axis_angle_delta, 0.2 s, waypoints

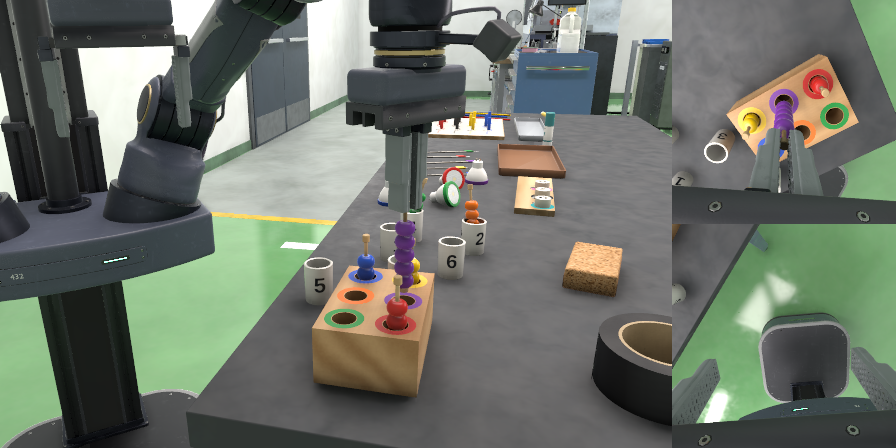R 439 78 237, 0 0 -100, 0 -100 0, 110. L 634 302 171, 0 0 -100, 24 -97 0, 7. Camera 1066 16 324, -85 42 -33, 44 90 -1

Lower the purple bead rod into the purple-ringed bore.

right position: 0.0 0.0 0.0; rotation: 0.71 -0.70 0.03 0.1
left position: 0.0 0.0 -0.2; rotation: 0.49 -0.05 0.87 0.2; gripper: 0.0
